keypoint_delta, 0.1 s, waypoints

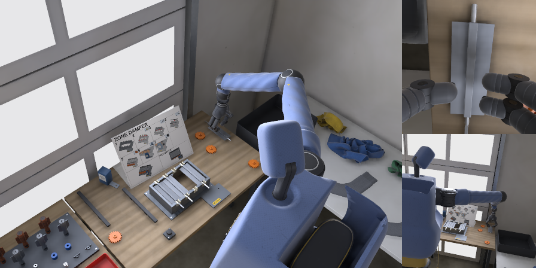R 202 1688 1686, 0 100 0, -72 0 -69, 26, tips 0 -25 159, 15 24 160, -15 23 161. Base. Camera 1736, 4 72 69, 100 -5 0

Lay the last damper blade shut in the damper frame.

R499510499496499496508500508t500504500i500496500m500495500 B500500500
